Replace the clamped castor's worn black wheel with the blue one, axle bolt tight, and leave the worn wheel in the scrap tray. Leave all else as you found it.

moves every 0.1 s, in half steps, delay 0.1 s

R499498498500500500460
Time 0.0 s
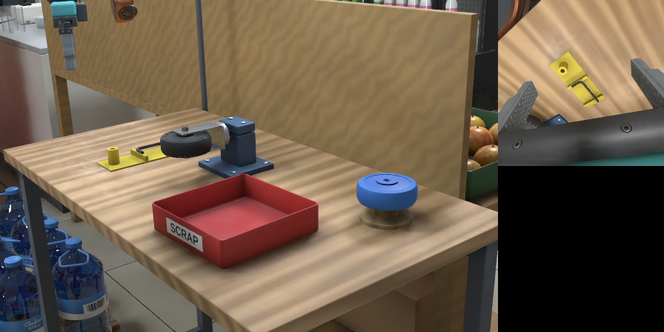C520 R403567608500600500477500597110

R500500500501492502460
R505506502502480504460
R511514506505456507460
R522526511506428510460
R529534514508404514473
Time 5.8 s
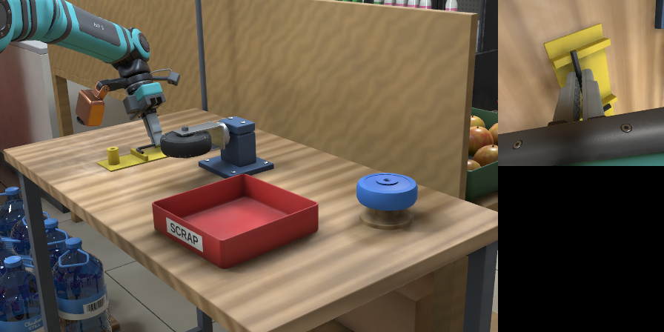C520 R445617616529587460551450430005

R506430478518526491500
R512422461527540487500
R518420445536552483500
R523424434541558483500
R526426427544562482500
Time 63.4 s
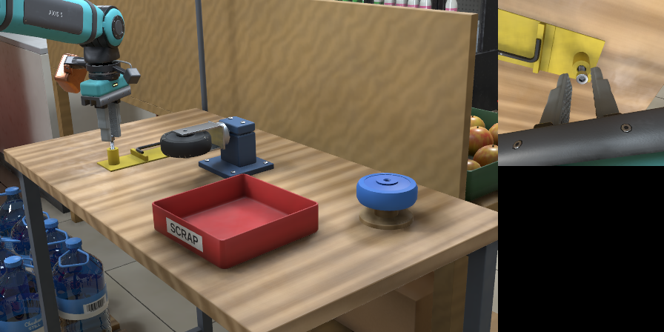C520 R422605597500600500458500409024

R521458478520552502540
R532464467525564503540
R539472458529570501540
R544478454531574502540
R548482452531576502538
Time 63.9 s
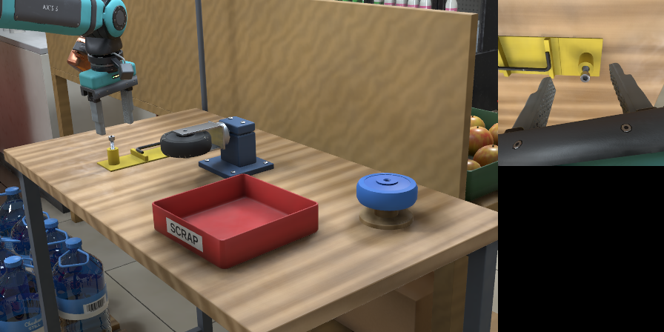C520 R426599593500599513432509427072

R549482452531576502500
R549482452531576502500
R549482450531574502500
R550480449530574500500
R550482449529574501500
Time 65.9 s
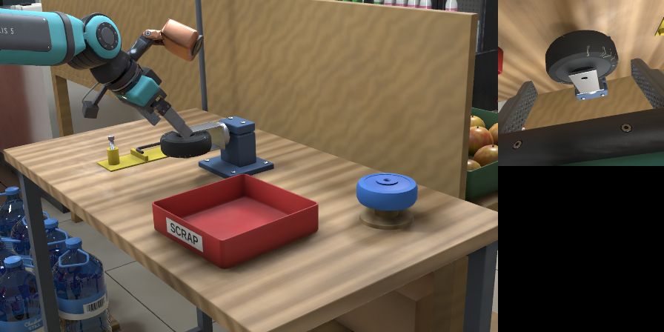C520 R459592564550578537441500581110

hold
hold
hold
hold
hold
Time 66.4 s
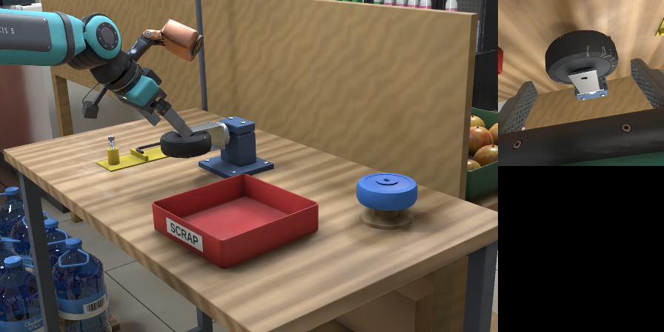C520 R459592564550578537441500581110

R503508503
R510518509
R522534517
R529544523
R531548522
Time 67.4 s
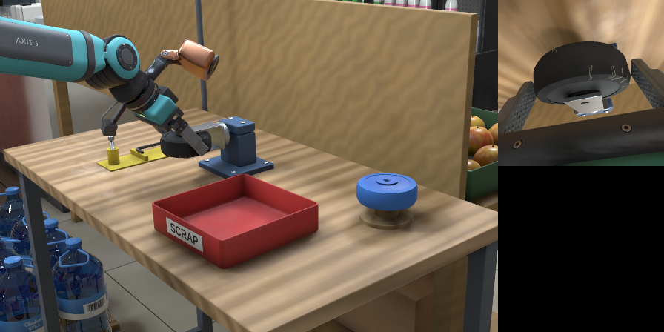C520 R466602569550578537441500581110

hold
hold
R497498499500500500460
R497498499500500500460
R497498499500500500460
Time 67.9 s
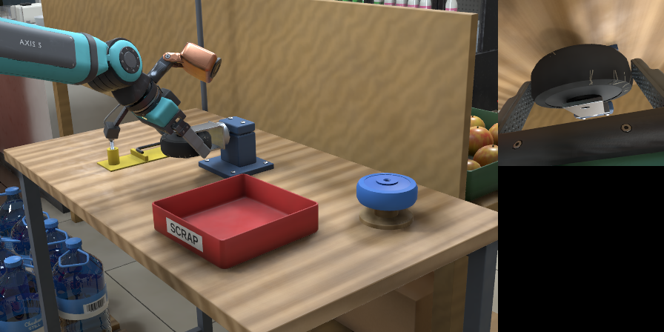C520 R466603569550578537441500581110

R499496498500500500490
R497496499500500500490
R491496493500500500490
R481496486
R463496472
R447496461
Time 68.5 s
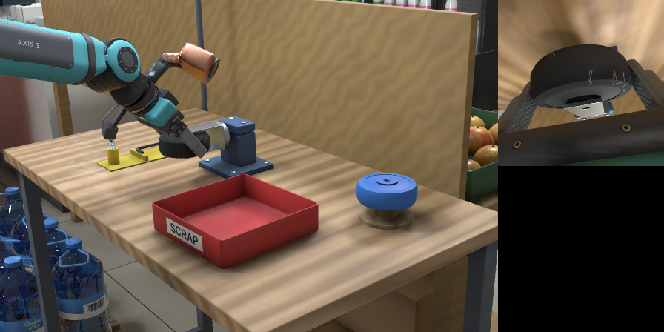C520 R465603569550579537441500581099

R434496449
R433496441
R450494430
R477488418500502500500
R517482404500504500500
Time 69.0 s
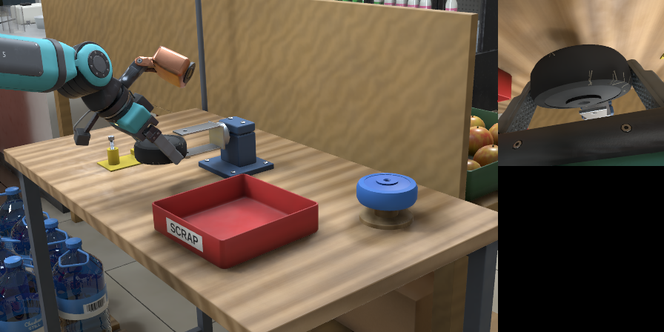C520 R454603558550578537441500581099

R549478393500506500500
R574478385498508501500
R585480381497510499500
R594484381497510499500
R599486382499510498500
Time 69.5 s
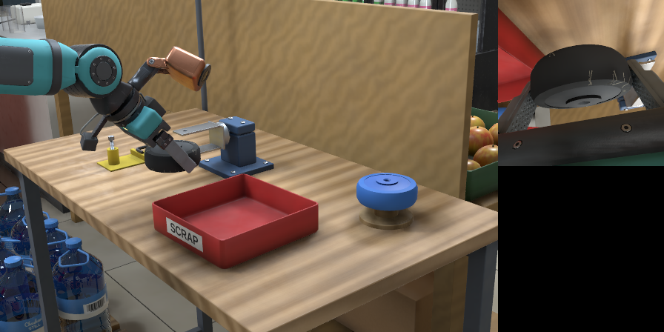C520 R465600538551579535444499583099

R601488383499510498500
R601490383
R598496386499508498500
R589504396499508498500
R566516423
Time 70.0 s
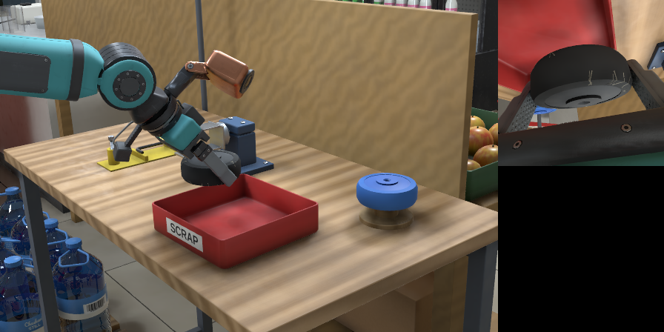C520 R483598517552579532448499586099

R541526453
R519524477
hold
hold
hold
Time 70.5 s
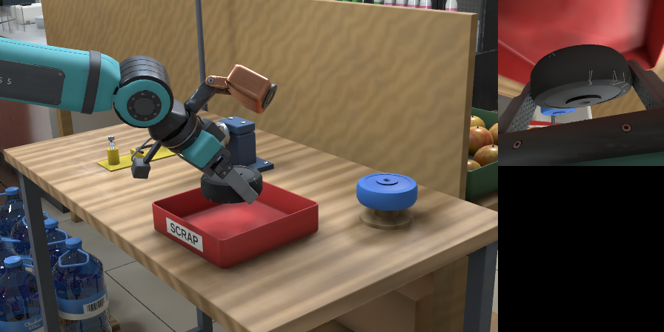C520 R490602509554578531450500587099

R497498499500502500500
hold
hold
hold
R498508501
R500520500
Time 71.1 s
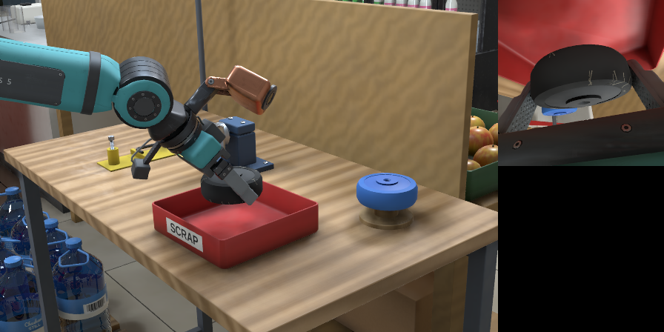C520 R490603509554579530451500587099

R500544500
R497560499
R497566499
R497562499
R497544499
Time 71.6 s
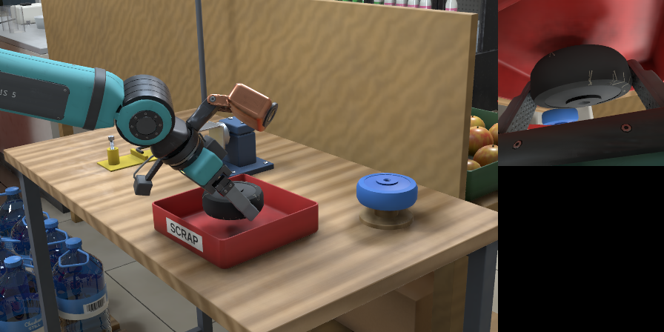C520 R490611509554579530451500587099

R497530499
hold
hold
hold
hold
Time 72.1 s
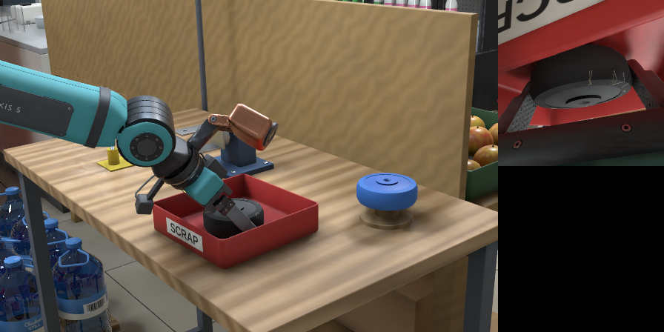C520 R490617509554579530451500587099

hold
hold
hold
R498498501
hold
hold
R498500501500500500511
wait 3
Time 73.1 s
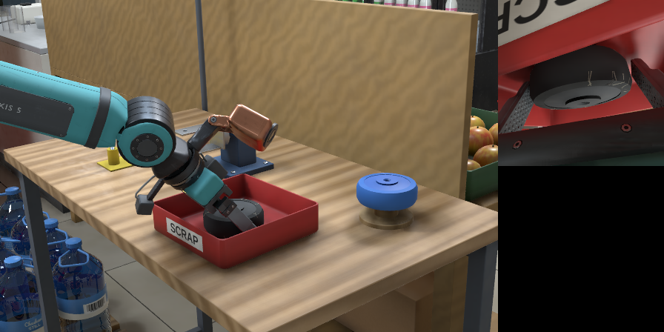C520 R490618509554579530451500587110

R497496499
R497486499
R497472497
R494446496
R494424496
R505410496
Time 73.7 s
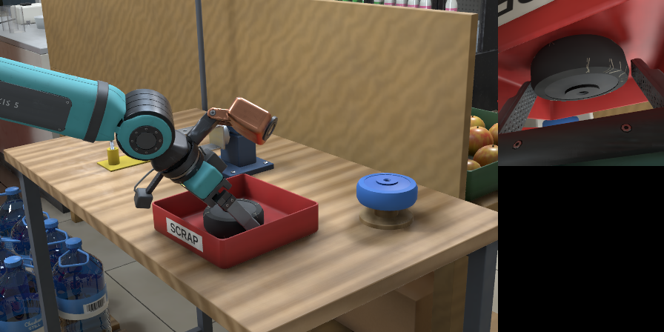C520 R490613509554579530451500587110

R523412497
R554430500
R583448503500502500500
R610468505
R627480504500504500500
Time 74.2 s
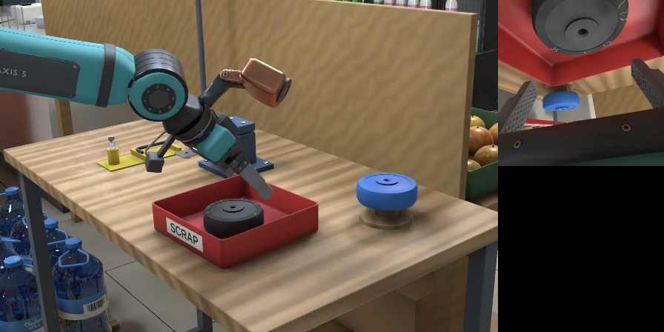C520 R498599509554579530451500587110

R638486504
R640488505499504498500
R640488505
R640490505501504497500
R637492507
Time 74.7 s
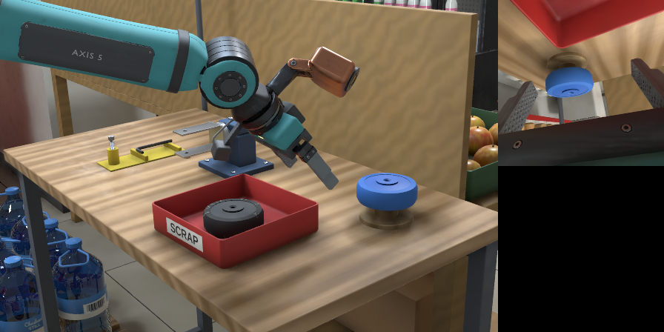C520 R524597509554579529453500588110

R629498508500504500500
R601508508
R571518510499502498500
R538516508
hold
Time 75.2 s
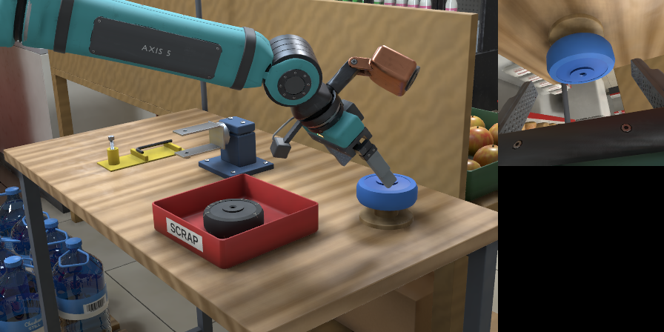C520 R545598511555579528455500589110

R505502502
hold
hold
hold
R505508502
R513518505
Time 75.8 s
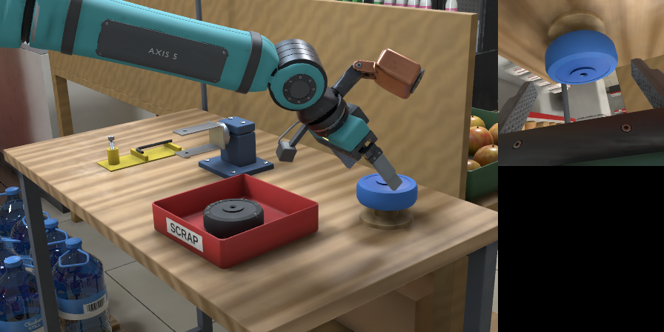C520 R546599511556578528455500589110

R524534512
R531546518
R534550519
R531546518
R525536514
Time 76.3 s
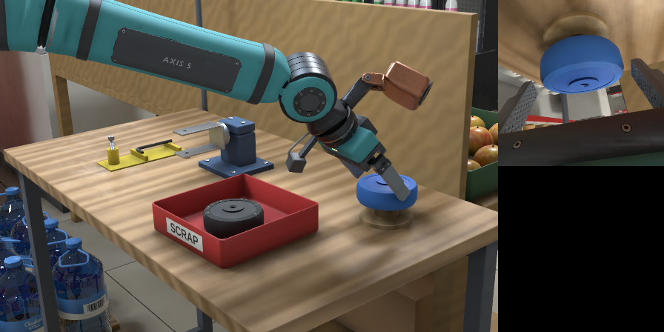C520 R551606514555578528455500589110

R517524510
hold
hold
hold
R500498500500502500460
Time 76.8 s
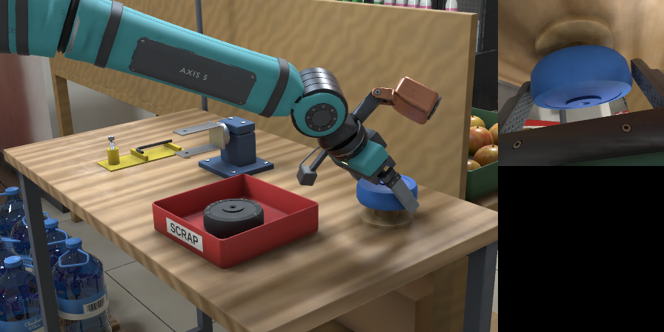C520 R555611516555578528455500589110

R500498500500502500460
R500498500500500500460
R497498499500500500490
R497496499500500500490
R497486499500500500490
R496472500
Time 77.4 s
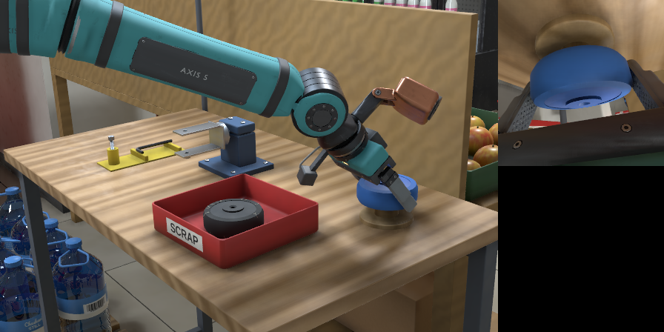C520 R555611516556578528455500589098

R484454502
R466442507
R431446517502498499500
R400458526502496499500
R374474530502494499500
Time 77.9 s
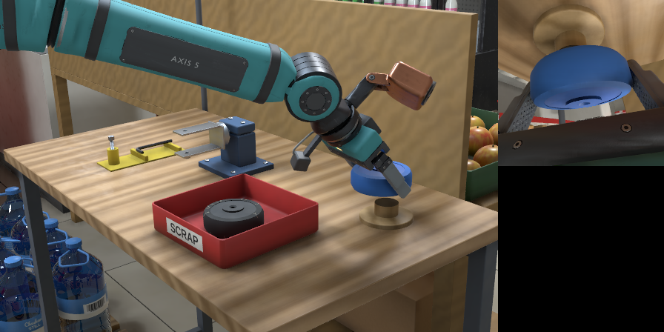C520 R551604517555579528455500589098

R362482533502492499500
R357488535
R355488536502494499500
R355488536500494500500
R355488536500492500500
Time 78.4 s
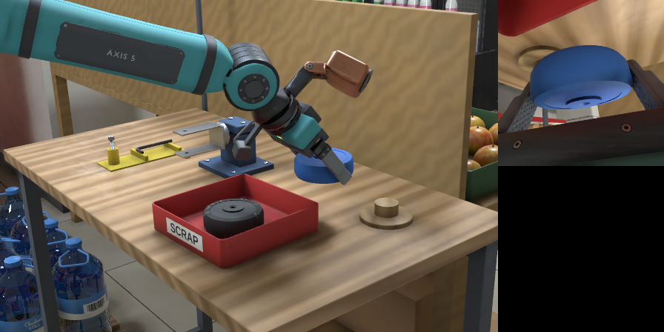C520 R526601523555578530452500588098

R355488536502492499500
R355488536
R355488536502494499500
R354488538502494499500
R357492541502492499500
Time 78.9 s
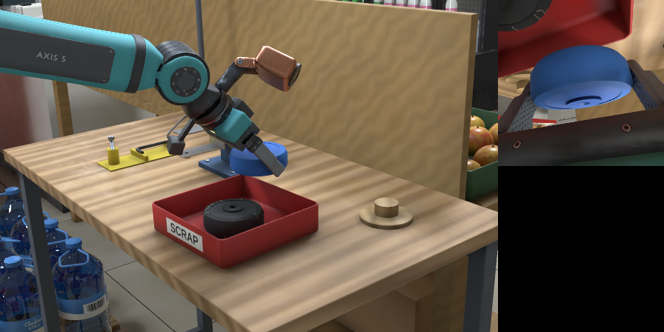C520 R499599530555577533448500586098

R359494547
R362498552502492499500
R365502560
R369504566502492499500
R375508570
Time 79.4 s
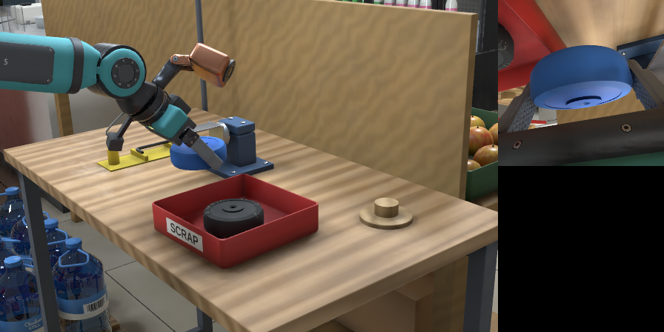C520 R473598539554576536445500583098

R391510573502494499500
R412514571500494500500
R440514565
R463514558500496500500
R481512544
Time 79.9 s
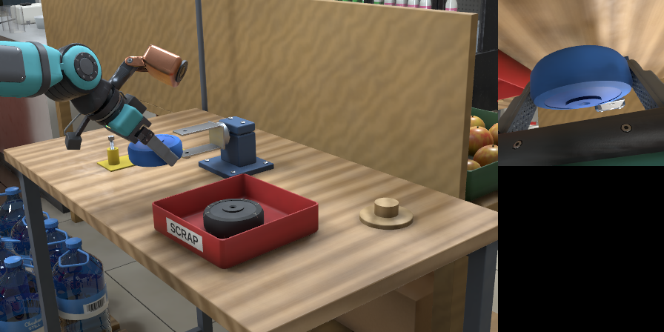C520 R453601552553576538442500581098

R491508532
hold
hold
hold
R498498501
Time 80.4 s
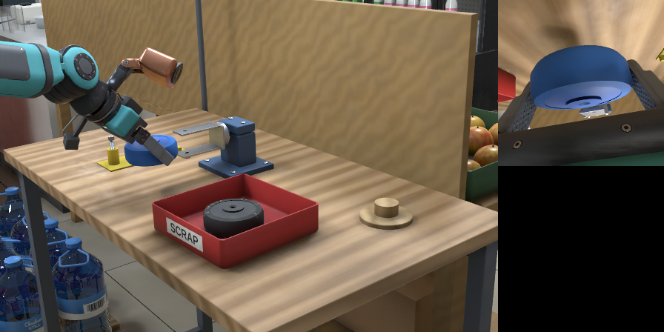C520 R451603558553576538441500581098

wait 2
R503498503502500499500
R507498508
R519498516503500497500
R529500523
R532500526502498495500
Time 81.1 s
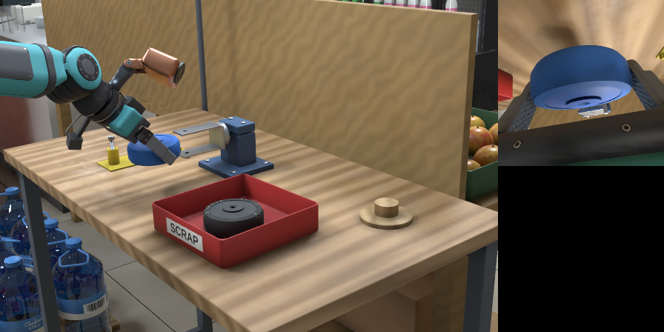C520 R453603560553575539441500581098

R532500526504498494500
R525498520
R519498514
R512498508
R507498506
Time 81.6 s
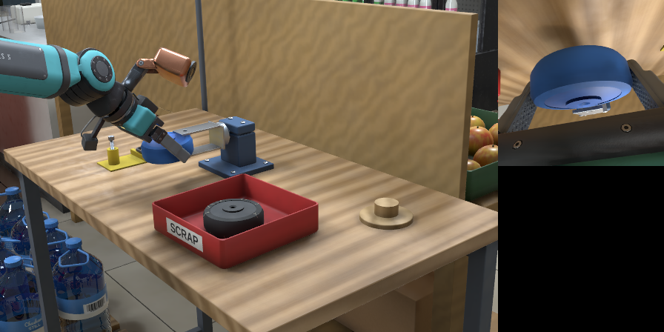C520 R458604564555573541440500580098

R504498505
R504500505
R506500504
R506500504
R503500503498500501500
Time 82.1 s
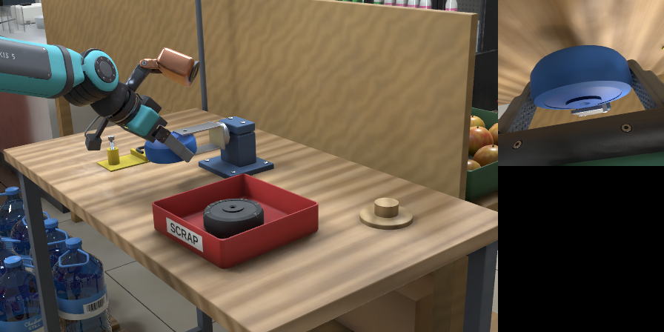C520 R460604565555573541440500580098

R503500503
R501500502499500503500
hold
hold
hold
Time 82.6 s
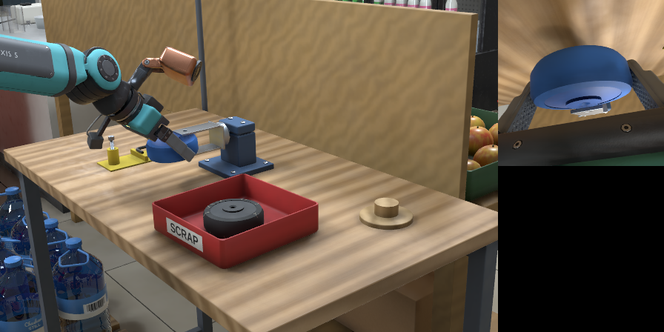C520 R460604565554574540440500580098

hold
R502500504497500503500
R504500505496500506500
R511500511493500509500
R517498515493500509500
R525498520
R528498521
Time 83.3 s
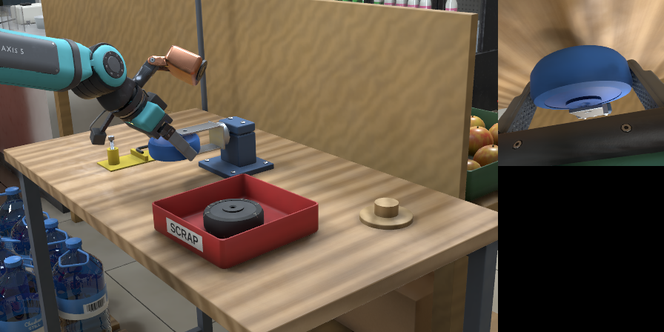C520 R462604566551577538441500580098

R525498518
R519498514
hold
hold
hold
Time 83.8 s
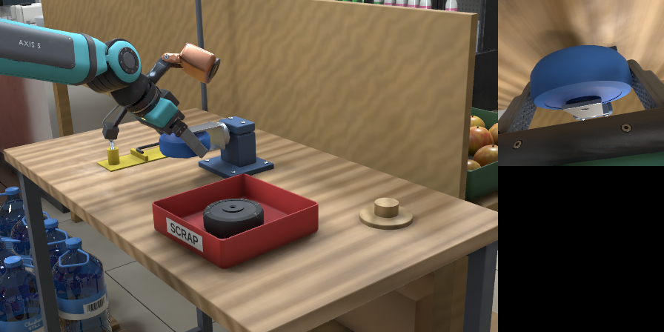C520 R466604570550578537441500580098

R500498500500500500500
hold
hold
R500498500500500500512
hold
hold
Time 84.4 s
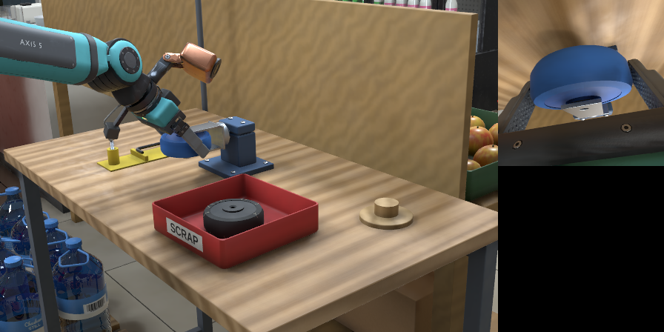C520 R466604570550579537441500580110

R497498499
R497496497
R491488493
R484476487
R469452478
R456434473500496500500
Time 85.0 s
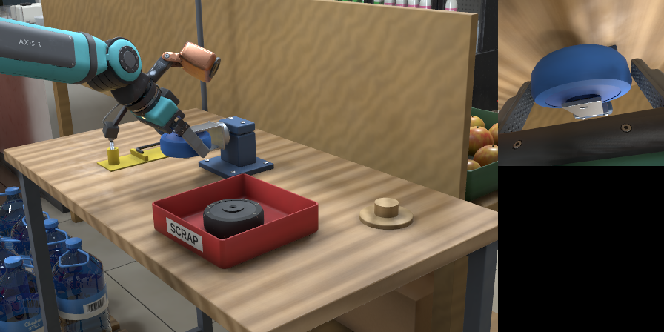C520 R466603569550579537441500581110

R446430479496484500500
R441438492488468498500
R441460515481450497500
R442476532474434495500
R443488545472424494500
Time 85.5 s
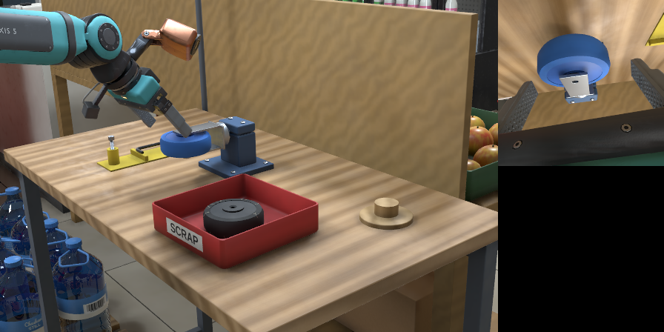C520 R457592567546580539431504572110

R442494550470418495500
R443496551470416495500
R443498551470416495500
R442498550470416495500
R442498550470414495460
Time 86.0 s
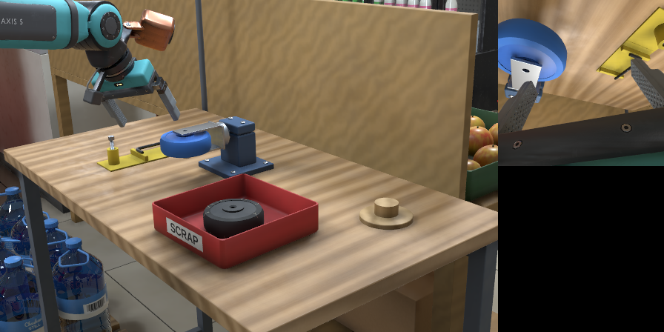C520 R446590575528587541405518527110

R442498548468414496460
R444498547468414496460
R445498546468416496460
R445498546470416495460
R447496545470416495460
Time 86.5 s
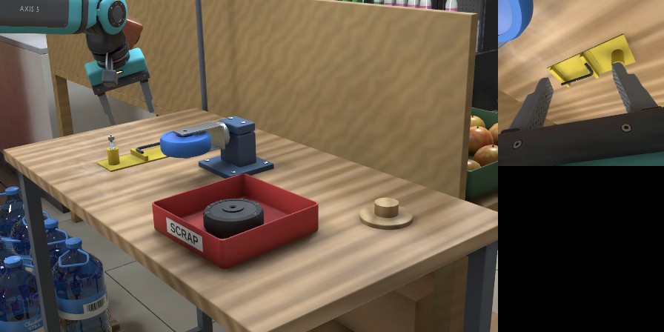C520 R436590585510594533407521469070

R448496543470416495475
R450498542468416496500
R453502539468420496500
R460514534470426495500
R467528524474434495500
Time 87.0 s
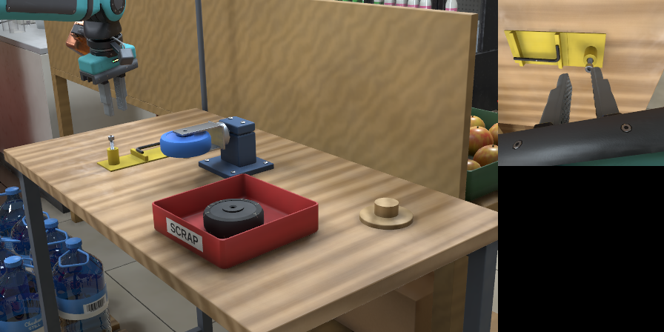C520 R426590593500599515439512421024

R480540515480446498500
R487548505484458498500
R494544500489472500500
R497534497493482499500
hold
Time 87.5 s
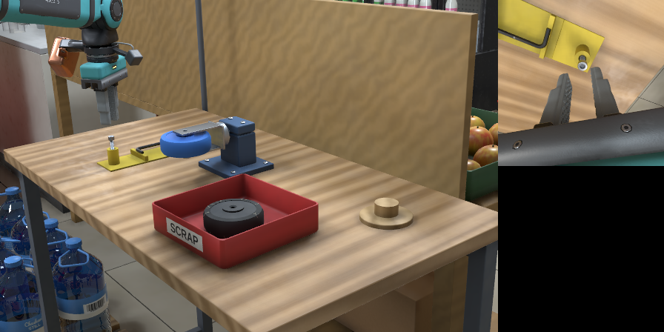C520 R422598597500600501471501404024

hold
hold
hold
hold
R499506498
R499514498
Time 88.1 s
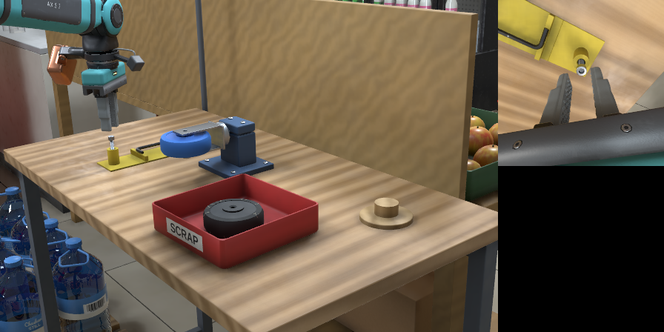C520 R422600597500600500475500403024

R499524498
R498530496
R498526496
R498520496
R499510498
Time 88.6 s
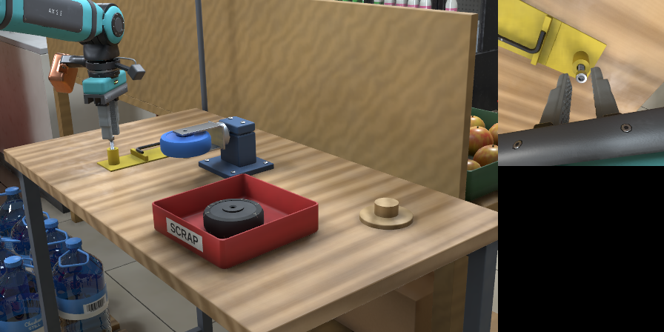C520 R422605596500600499475499403024

R499504498500500500476
hold
hold
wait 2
R499488498500498500500
R498474496
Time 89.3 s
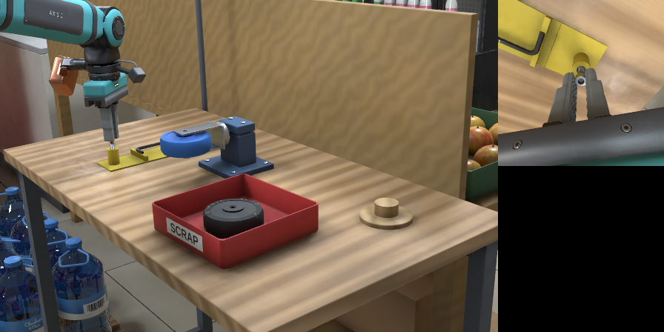C520 R422606597500600500475499403012

R499446498500496500500
R500422496502492499500
R511404489502484499500
R528396478500472500500
R552396464500458500500
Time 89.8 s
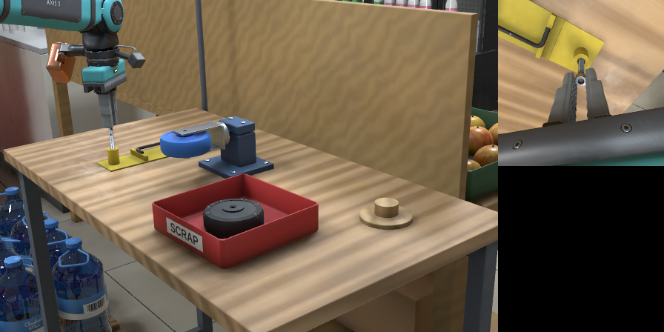C520 R423597596500600500479500402012

R575402450500446500500
R593416436500440500500
R604434427500436500500
R613454421499434498500
R620472418499432498500
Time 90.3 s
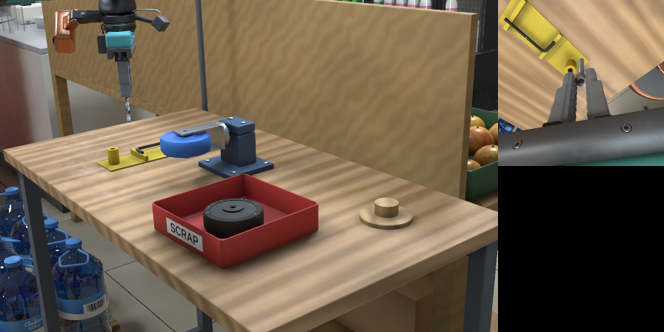C520 R436579587499600501512501401012

R623484415499432498500
R621492416499436498500
R602504428499446498500
R579512444499458498500
R548518465497472499500
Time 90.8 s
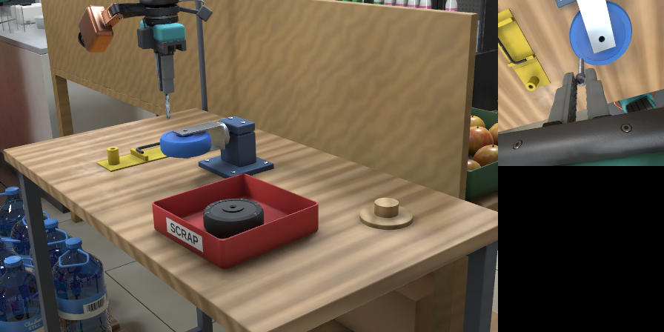C520 R458576573499600501552501415012

R525518481
R510512492499492498500
hold
hold
hold
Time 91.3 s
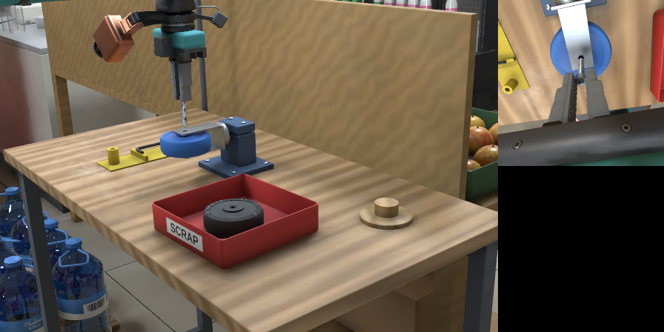C520 R465579568500600500563500422012

hold
R497502499
R497508499
R497514499
R499518498
R499524498
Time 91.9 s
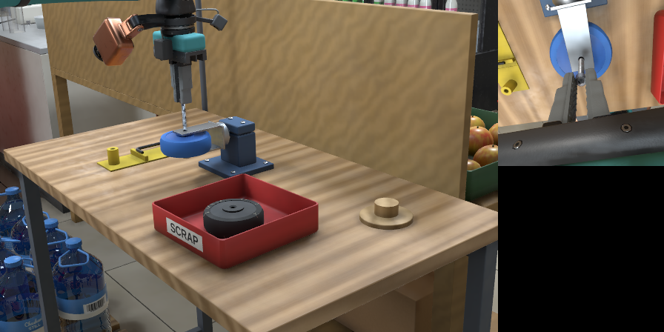C520 R465581569500600500563500422012

R499530498
R499540498
R499548498
R499548498
R499540498
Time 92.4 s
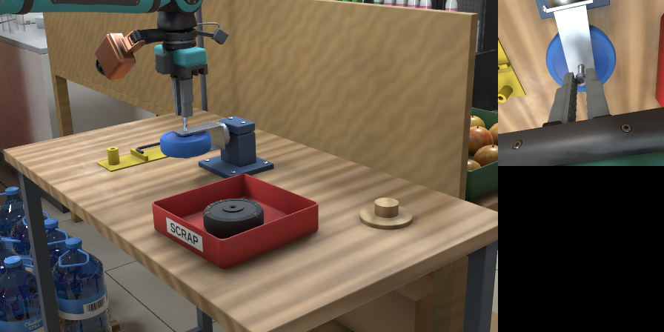C520 R465588569500600500563500422012

R498528496
R497518497
hold
hold
R499500498
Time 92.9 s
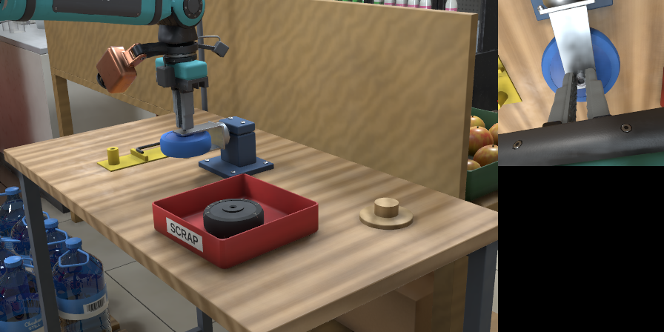C520 R465593568500600500563500422012

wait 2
R499500498500530500500
R499500498500562500500
R499500498500602500500
R499500498500628500500
R499500498500646500500
R499500498500654500500
